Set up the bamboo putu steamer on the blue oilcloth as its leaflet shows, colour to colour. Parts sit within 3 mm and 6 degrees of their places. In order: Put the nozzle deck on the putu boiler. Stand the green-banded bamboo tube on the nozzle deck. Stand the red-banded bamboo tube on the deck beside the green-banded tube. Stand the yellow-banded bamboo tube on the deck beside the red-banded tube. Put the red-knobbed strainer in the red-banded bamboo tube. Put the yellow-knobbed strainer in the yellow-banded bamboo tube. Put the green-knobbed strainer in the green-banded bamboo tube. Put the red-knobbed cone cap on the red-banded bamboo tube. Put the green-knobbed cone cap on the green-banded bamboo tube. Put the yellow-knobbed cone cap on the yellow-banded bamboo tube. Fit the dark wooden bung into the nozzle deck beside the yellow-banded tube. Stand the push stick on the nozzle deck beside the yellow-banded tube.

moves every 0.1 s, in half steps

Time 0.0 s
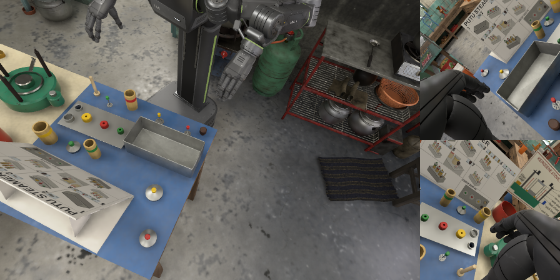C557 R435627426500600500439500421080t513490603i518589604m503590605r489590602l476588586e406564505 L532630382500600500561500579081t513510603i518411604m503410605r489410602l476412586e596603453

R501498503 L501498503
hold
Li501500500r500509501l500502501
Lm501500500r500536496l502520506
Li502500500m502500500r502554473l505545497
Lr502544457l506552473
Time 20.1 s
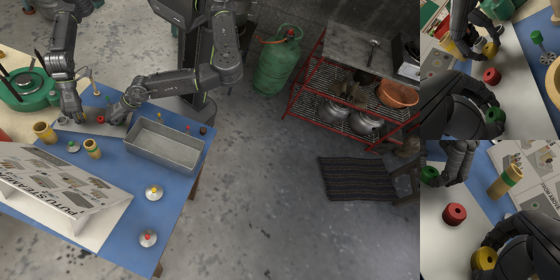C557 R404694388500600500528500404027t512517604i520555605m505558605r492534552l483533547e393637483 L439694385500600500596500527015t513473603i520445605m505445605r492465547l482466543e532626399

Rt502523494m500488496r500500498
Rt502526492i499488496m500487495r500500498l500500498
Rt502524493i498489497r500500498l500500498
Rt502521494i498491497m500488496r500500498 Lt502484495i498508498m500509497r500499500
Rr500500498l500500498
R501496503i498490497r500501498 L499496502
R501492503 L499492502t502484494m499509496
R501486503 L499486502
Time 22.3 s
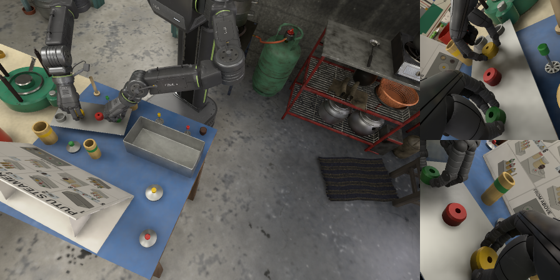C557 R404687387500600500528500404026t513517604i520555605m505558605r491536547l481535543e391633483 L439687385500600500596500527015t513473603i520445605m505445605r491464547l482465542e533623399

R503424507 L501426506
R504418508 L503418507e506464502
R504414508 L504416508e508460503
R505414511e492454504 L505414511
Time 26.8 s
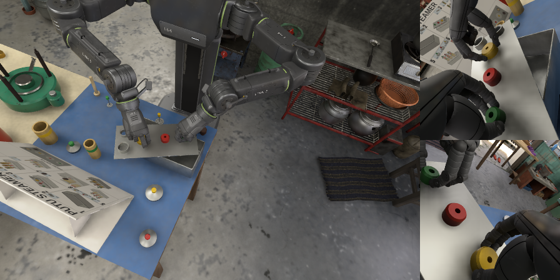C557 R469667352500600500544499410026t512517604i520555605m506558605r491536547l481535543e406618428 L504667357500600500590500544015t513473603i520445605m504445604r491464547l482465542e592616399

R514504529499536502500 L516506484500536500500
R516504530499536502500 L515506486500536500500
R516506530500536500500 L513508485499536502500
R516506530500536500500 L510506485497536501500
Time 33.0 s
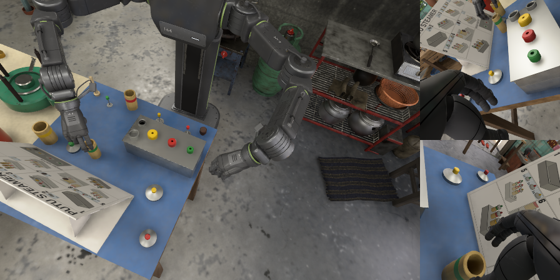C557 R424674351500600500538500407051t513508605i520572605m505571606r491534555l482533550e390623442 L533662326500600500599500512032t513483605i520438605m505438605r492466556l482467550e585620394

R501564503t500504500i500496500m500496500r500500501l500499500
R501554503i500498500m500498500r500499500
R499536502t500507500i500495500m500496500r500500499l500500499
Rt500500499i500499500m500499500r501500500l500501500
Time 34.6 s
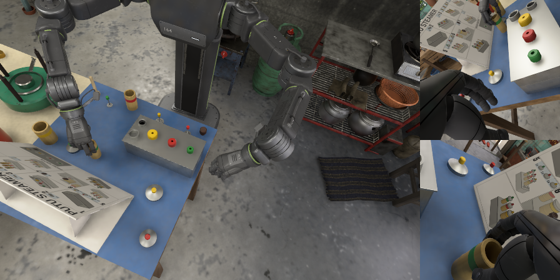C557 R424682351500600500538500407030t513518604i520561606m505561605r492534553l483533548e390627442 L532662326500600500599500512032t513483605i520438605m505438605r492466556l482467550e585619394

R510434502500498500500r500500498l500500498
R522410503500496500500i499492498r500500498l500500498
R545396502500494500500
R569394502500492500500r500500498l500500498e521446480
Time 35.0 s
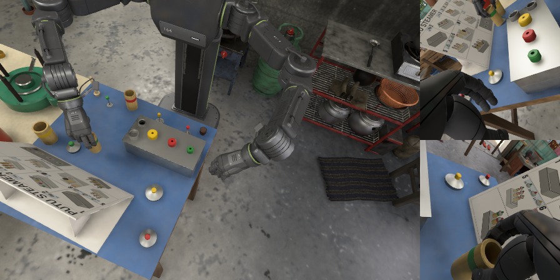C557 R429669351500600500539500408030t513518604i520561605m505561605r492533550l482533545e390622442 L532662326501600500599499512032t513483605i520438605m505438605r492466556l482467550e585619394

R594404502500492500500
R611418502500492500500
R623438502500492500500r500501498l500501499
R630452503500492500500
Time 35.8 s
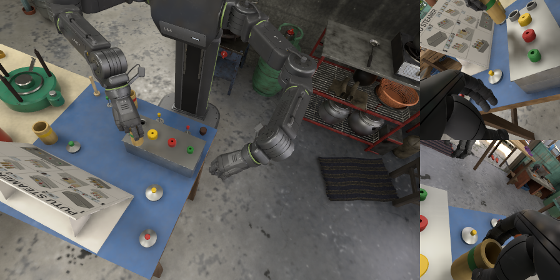C557 R467652350500600500546500411030t513518604i520561605m505561605r492534548l482534544e406610429 L533662326500600500599500512032t513483605i520438605m505438605r492466556l482467550e585619394

R639476504500494500500
R639480504500492500500
R640484502500492500500e605490461
R637492503498492499500e607492465
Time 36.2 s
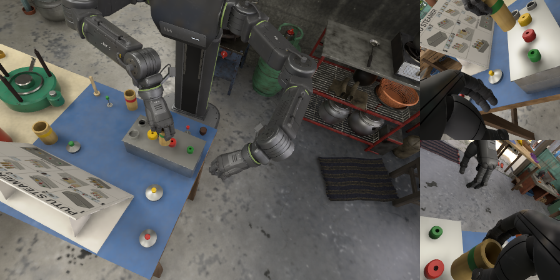C557 R489649350499600500550501413030t513518604i520561605m505561605r491535547l482535543e421608423 L533662326500600500599500512032t513483605i520438605m505438605r492466556l482467550e585619394

R627508503498492499500
R610522503
R578534503
R548536504498496499500
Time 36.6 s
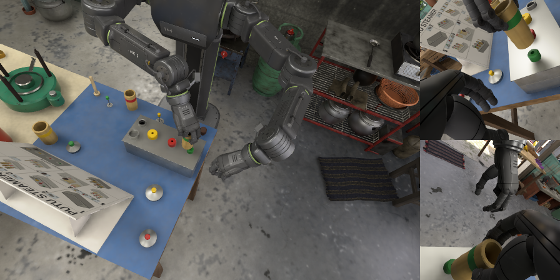C557 R506653350500600500552500415030t513518604i520561605m505561605r491535547l482535543e435609419 L533662326500600500599500512032t513483605i520438605m505438605r492466556l482467550e585619394

R522526503
hold
hold
hold
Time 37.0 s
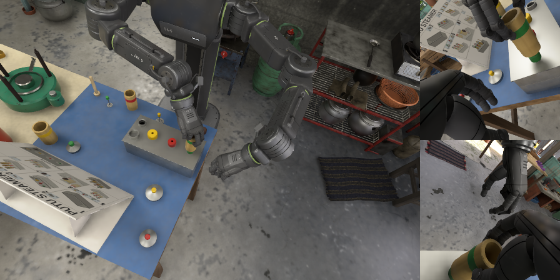C557 R508655350500600500553500415030t513518604i520561605m505561605r491535547l482535543e437611418 L533662326500600500599500512032t513483605i520438605m505438605r492466556l482467550e585619394

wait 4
R497498505
hold
hold
R498498503
hold
hold
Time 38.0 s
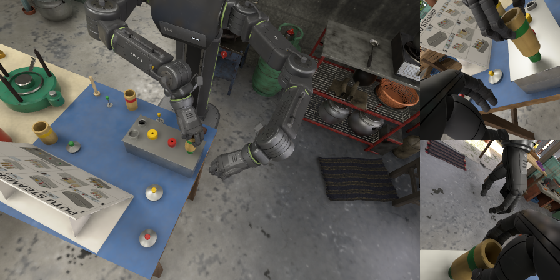C557 R507655350500600500553500415030t513518605i520561605m505561605r491535547l482535543e437611418 L533662326500600500599500512032t513483605i520438605m505438605r492466556l482467550e585619394

R497506505498500496500
R494512505496500495500
R494522505496500495500e487530498
R495528504e492536497
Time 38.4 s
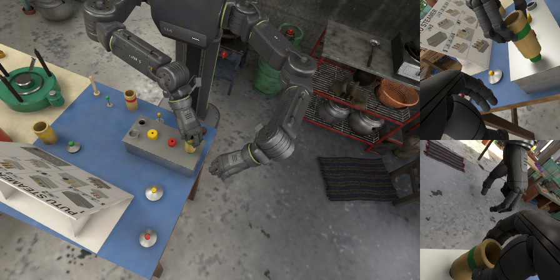C557 R507658350502600498553497415030t513518604i520561605m505561605r491535547l482535543e435612418 L533662326500600500599500512032t513483605i520438605m505438605r492466556l482467550e585619394

R498530503499500497500
R498526503t501512498i500494499m500495499r500501500
R499520504t500504500i500498500m500498500
Rt500499500i500501500m500501500r500499500
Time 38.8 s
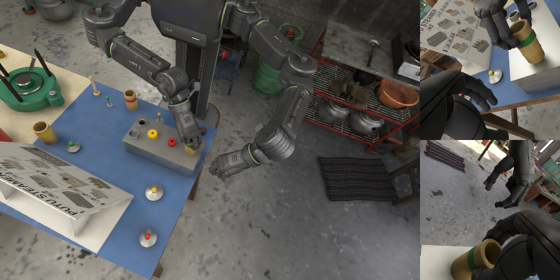C557 R507662350503600498553497415031t513517605i520561606m505561606r491536547l482535543e434617418 L533662326500600500599500512032t513483605i520438605m505438605r492466556l482467550e585619394

Rt500499500i500501500m500501500r500499500
R499500502t500499500i500502500m500502500
Rt500498500i500502500m500502500
Rt500494500i500506500m500505500r500500501l500500501
Rt500494500i500506500m500506500r500500503
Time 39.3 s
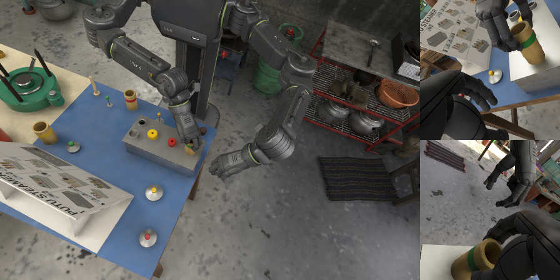C557 R507662350503600498553497415038t512514605i520565606m505564606r491535547l482535543e434617418 L533662326500600500599500512032t513483605i520438605m505438605r492466556l482467550e585619394

Rr500501504l501498504
Rr500499505l500499503
R498496503r500499503l501499505
R498482503r500500502
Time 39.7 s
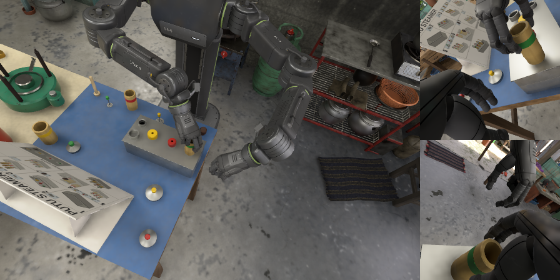C557 R507662350503600498553497415046t512510605i520569606m505569606r491534552l482534547e434617418 L533662326500600500599500512032t513483605i520438605m505438605r492466556l482467550e585619394

R498462503t500499500i500501500m500501500r500500502l501499502
R495432507500496500500l500500501
R488410514500490500500t500498500i500502500m500502500r500500502l500500501
R469406534499482502500l500500501
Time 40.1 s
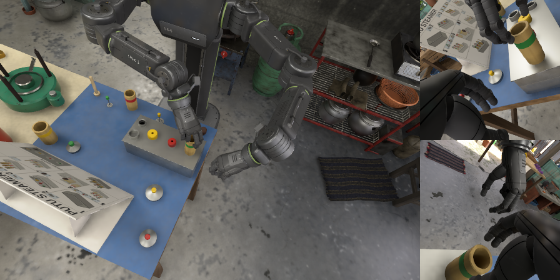C557 R506654350503600498555497416048t512509605i520570606m505570606r492534554l482533549e433613418 L533662326500600500599500512032t513483605i520438605m505438605r492466556l482467550e585619394

R446422557499476502500t500498500m500502500r500500501e429468521
R422458577501476503500e400482532
R408492590502476501500t500498500i500501500e383498543
R401518597502478501500
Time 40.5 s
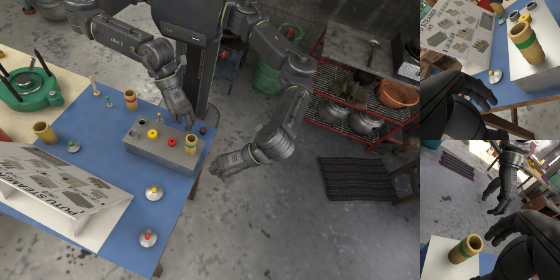C557 R497645360502600498564497424052t512507605i520571606m505572606r492534555l482533550e420610423 L533662326500600500599500512032t513483605i520438605m505438605r492466556l482467550e585619394

R399532600502478501500i500502500m500501500
R398536602503480502500
R399538603503480502500t500498500i500502500m500502500
R399538603503480502500
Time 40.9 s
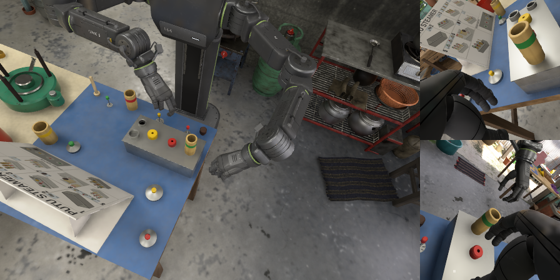C557 R481650375502600498572497431054t512506605i520573606m505573606r492534555l482533550e401613433 L533662326500600500599500512032t513483605i520438605m505438605r492466556l482467550e585619394

R400538601503478502500i500502500m500502500e402530588
R399538600503478502500e404528599
R399538600503478502500t500498500m500502500e411524606
R399540603502480501500
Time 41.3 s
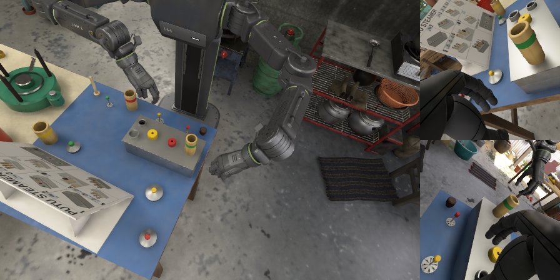C557 R466656390501600499580498440058t512504605i520575606m505575606r492534555l482533550e386618447 L533662326500600500599500512032t513483605i520438605m505438605r492466556l482467550e585619394

R402540600502480501500i500501500
R409544593502480501500
R421546582503480502500
R443548560503484502500
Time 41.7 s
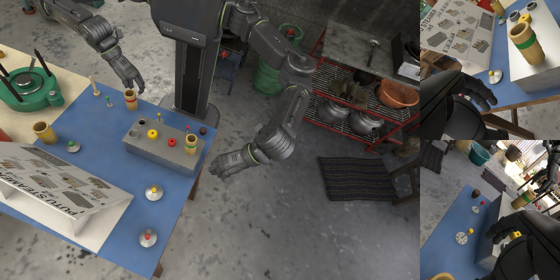C557 R451662404501600498586499448060t512503605i520576606m506576606r492534555l482533550e376622465 L532662326500600500599500512032t513483605i520438605m505438605r492466556l482467550e585619394

R463544540503488502500
R481532521
hold
R497506505500498500500
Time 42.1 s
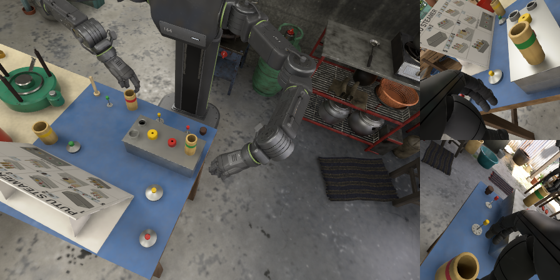C557 R447668409500600500588500453060t512503605i520576606m506576606r492534555l482533550e374625471 L532662326500600500599500512032t513483605i520438605m505438605r492466556l482467550e585619394

hold
hold
R501500503
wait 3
R503500502
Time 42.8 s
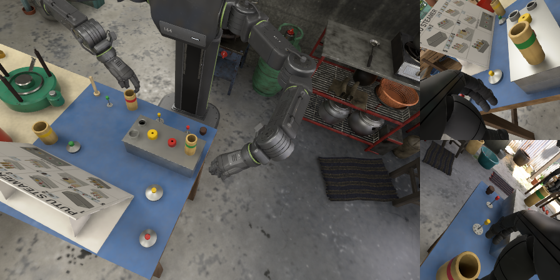C557 R447668409500600500588500453060t512503605i520576606m506576606r492534555l482533550e374625471 L532662326501600500599500512032t513483605i520438605m505438605r492466556l482467550e585619394

hold
hold
hold
hold
R499518502
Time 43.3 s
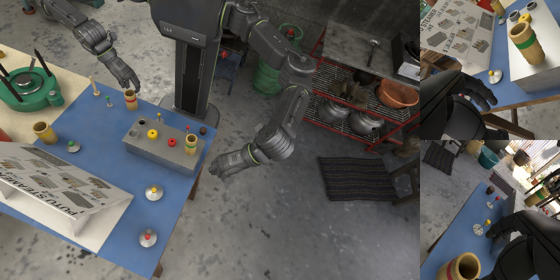C557 R447669409500600500588500453060t512503605i520576606m506576606r492534555l482533550e374625471 L532662326500600500599500512032t513483605i520438605m505438605r492466556l482467550e585619394

R499536502i500499500m500497500
R499556502t500502500i500496500m500496500
R499566502m500495500
R501564503t500502500i500497500m500496500
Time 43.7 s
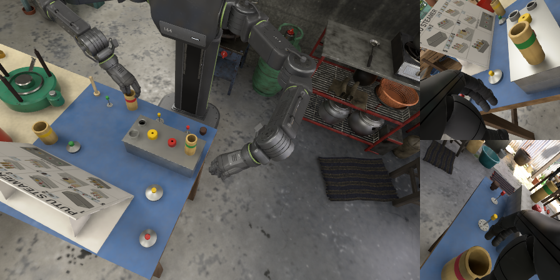C557 R447677409500600500588500453055t512504605i520572606m505571606r492534555l482533550e374628471 L532662326501600500599500512032t513483605i520438605m505438605r492466556l482467550e585619394

R501554503t500503500i500497500e503514495
R501534503e502508497
hold
Rt500503500
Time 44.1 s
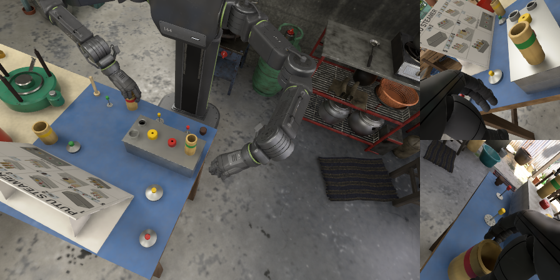C557 R447683409500600500588500453050t512507605i520570606m505570606r492534555l482533550e374630471 L532662326501600500599500512032t513483605i520438605m505438605r492466556l482467550e585619394

Rt500502500i500499500m500497500
Rt500500499i500498500
Rt500503500i500496500m500495500
Rt500504500i500495500m500494500
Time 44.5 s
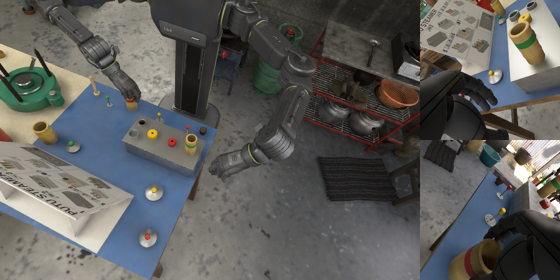C557 R447683409500600500588500453044t513509605i520567606m505566606r492534555l482533550e374630471 L532662326501600500599500512032t513483605i520438605m505438605r492466556l482467550e585619394

Rt500505500i500495500m500494500
Rt500504500i500494500m500494500
Rt500499500i500494500m500499500
Ri500494500m500500499
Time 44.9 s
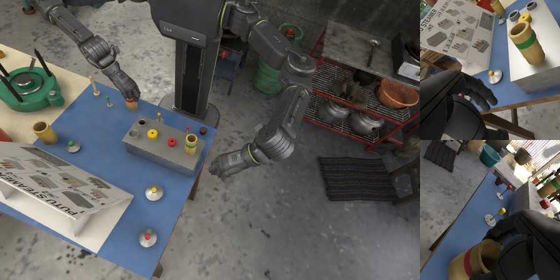C557 R447683409500600500588500453039t512510605i520561606m505562606r492534555l482533550e374630471 L532662326500600500599500512032t513483605i520438605m505438605r492466556l482467550e585619394

Rt500505499i499498499m500497498
Rt501512499i499497499m500494498r500500498l500500498
R499496502l501500498
R500480500500502500500t501511499i500496499r500500498
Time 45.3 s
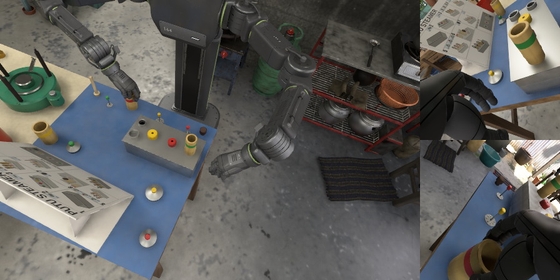C557 R447683409500600500588500453037t513511605i520561605m505561605r492534553l482533548e374630471 L532662326501600500599500512032t513483605i520438605m505438605r492466556l482467550e585619394

R503460499500506500500t501512499i500495499m500494499r500500498l501500498
R508430491500514500500r500500498
R518404481500522500500r500500498l500500498
R535394461500530500500i499494499r500500498l500500498
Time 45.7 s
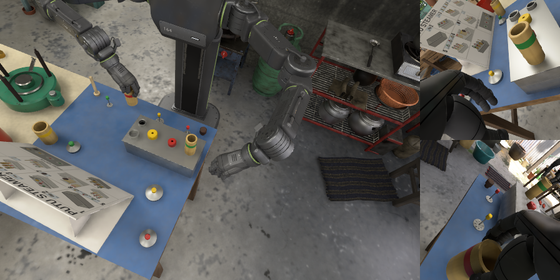C557 R448672407500600500584500446037t513512605i521561605m506561605r492534551l482533546e374627470 L532662326501600500599499512032t513483605i520438605m505438605r492466556l482467550e585619394

R554394440500536500500t501513498m499493498r500500498
R569410421500538500500t501515498i499493499m499492498r500500498l500500498e546454398
R581426408500538500500t501516497r500500498e564452384
R590446399498538499500r500501498l500501498
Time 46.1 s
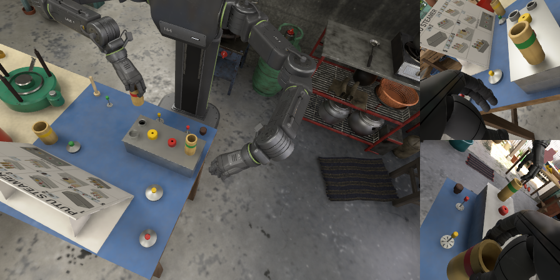C557 R459658395500600501572501431036t513512605i520561606m505561605r492534549l482533544e380620456 L532662326501600500599499512032t513483605i520438605m505438605r492466556l482467550e585619394

R595462395498536499500
R597472392498534499500i499492498
R598478390497532501500
R598484388497534501500
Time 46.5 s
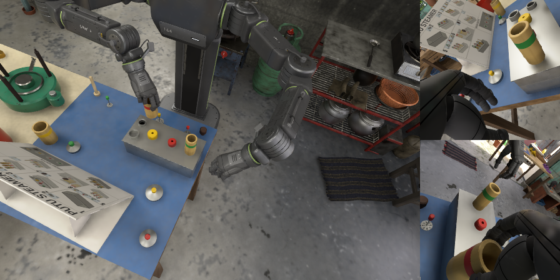C557 R473654377500600501558501419036t513512604i520561605m505561605r492534548l482534543e394615438 L533662326501600500599499512032t513483605i520438605m505438605r492466556l482467550e585619394

R596488389497538501500m501492497r500501499l500501500
R591494397497536501500e620486425
R581502408496532499500e613490439
R563512430496524499500
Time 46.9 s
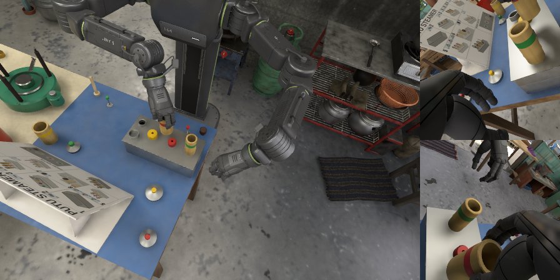C557 R488653361500600501542501409036t513512604i521561605m506560605r492535547l482535543e413613425 L533662326500600500599500512032t513483605i520438605m505438605r492466556l482467550e585619394

R541518451
R524518473498508499500
R509510487498504499500
hold
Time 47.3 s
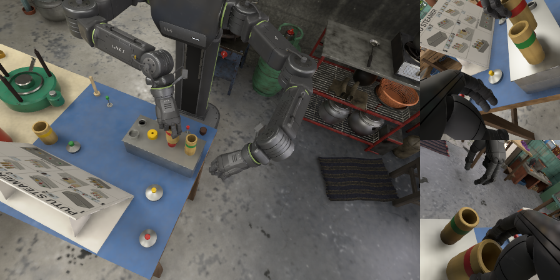C557 R492655356500600500538500407036t513512604i521561605m506560605r492535547l482535543e421614422 L533662326500600500599500512032t513483605i520438605m505438605r492466556l482467550e585619394

hold
hold
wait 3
R495498504
hold
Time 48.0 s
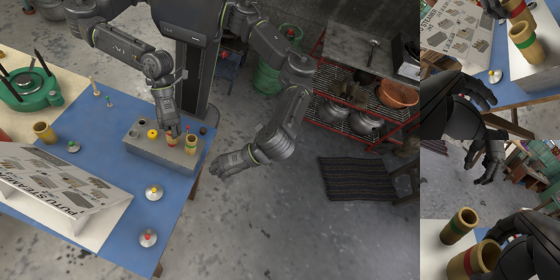C557 R492655356500600500538500407036t513512604i521561605m506560605r492535547l482535543e421614422 L533662326500600500599500512032t513483605i520438605m505438605r492466556l482467550e585619394

hold
hold
hold
R500504500498500503500
R500512500495500507500
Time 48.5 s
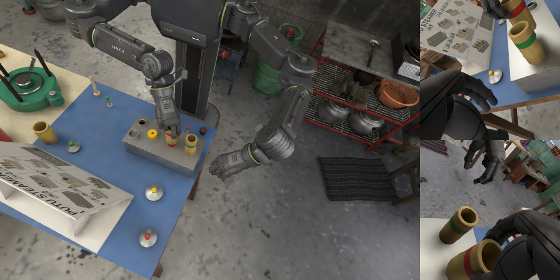C557 R491656356499600499538500407036t513512604i521561605m506560605r492535547l482535543e421614422 L533662326500600500599500512032t513483605i520438605m505438605r492466556l482467550e585619394

R500522500
R499528502
R499530502
R498526503t500512498i499495499m500494498r500501500
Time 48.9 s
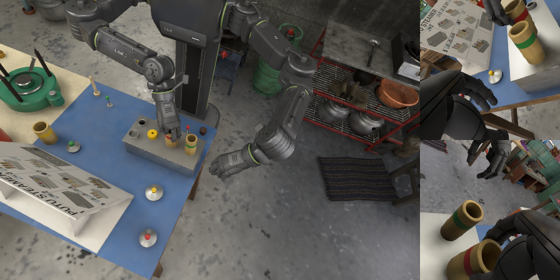C557 R491660355497600498538499407036t513512604i521561605m506560605r492535547l482535543e421616421 L533662326500600500599500512032t513483605i520438605m505438605r492466556l482467550e585619394

R499518504t500504500i500498500m500498500r500501500
Rt500499500i500501500m500501500r500499500
R501504503t500499500i500501500m500501500r500499500
R499500502t500499500i500502500m500502500
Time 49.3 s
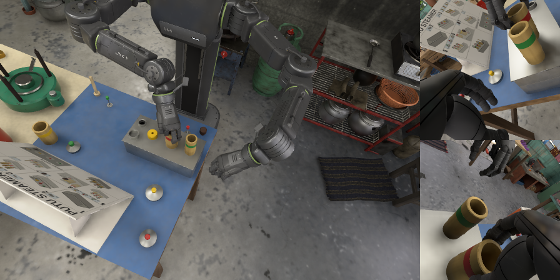C557 R491662355497600498538499407040t513509604i521562605m506562605r492535547l482535543e421617421 L533662326500600500599500512032t513483605i520438605m505438605r492466556l482467550e585619394

Rt500498500i500503500m500502500
Rt500495500i500507500m500507500r500500501l500499501
Rt500494500i500509500m500509500r500498502l500499503
Rt500497500i499507500r500499505
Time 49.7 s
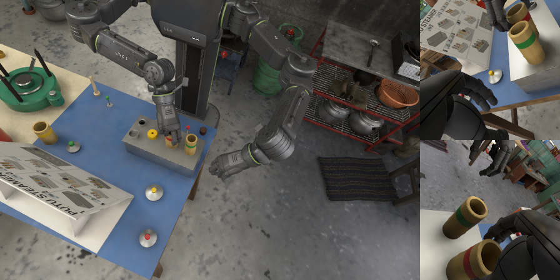C557 R491662355497600498538499407052t513505604i521570605m506570605r492534549l482534545e421617421 L533662326500600500599500512032t513483605i520438605m505438605r492466556l482467550e585619394

Rt500501500l501498503
R498496503r500500503l501499504
R499480504r500500502
R495462504i500501500
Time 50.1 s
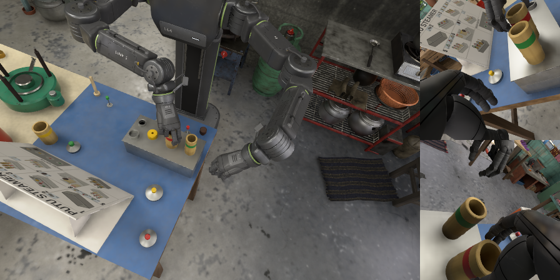C557 R491661355497600498538499407053t513506604i520572605m506572605r492534553l482533549e421617421 L533662326500600500599500512032t513483605i520438605m505438605r492466556l482467550e585619394

R469448506m499501500r500500502l500500501
R437444507t500499500i500502500m499502500l500500501
R401456509i500501500e427482535
R376472511501500498500t500498500i500502500m500502500r499500501e413490544
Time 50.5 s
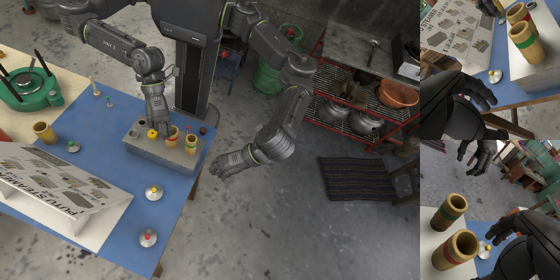C557 R482653356497600498538499407055t513506604i520573605m505573605r492534555l482533550e415613424 L533662326500600500599500512032t513483605i520438605m505438605r492466556l482467550e585619394

R358488511i500501500e404502555
R352498514t500498500i500502500r500500501e406510559
R349504514i500501500m500501500e409514564
R349508514t500498500i500501500m500502500e418514565
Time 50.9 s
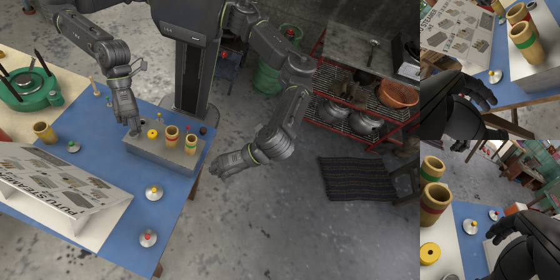C557 R459653358498600498538499407058t513504604i520575605m505575605r492534556l482533550e400614433 L533662326500600500599500512032t513483605i520438605m505438605r492466556l482467550e585619394

R349510514i500501500
R349510514501500498500
R349510514t500499500i500501500
R350510513t500498500i500502500m500501500
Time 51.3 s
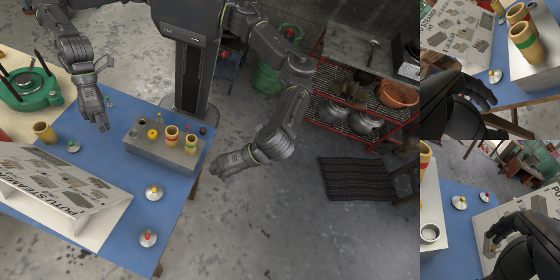C557 R436655360499600499538499407060t513503605i520576605m505576605r492534556l482533550e389617444 L533662326500600500599500512032t513483605i520438605m505438605r492466556l482467550e585619394

R350508513
R352510514m500502500e463512550
R352510514i500501500e469510549
R350514515503500499500t500498500i500502500m500502500e476510542
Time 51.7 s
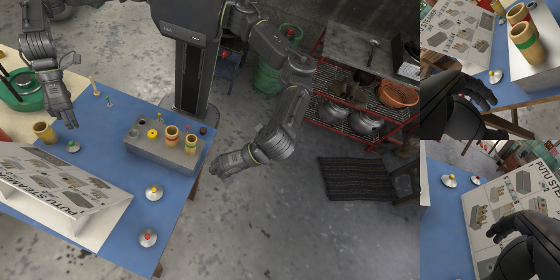C557 R413656361499600499538499407064t513501605i520578606m505578605r492534556l482533550e382619453 L532662326500600500599500512032t513483605i520438605m505438605r492466556l482467550e585619394

R352518514e481516531
R354524513i500501500e487518525
R367536512
R384548512
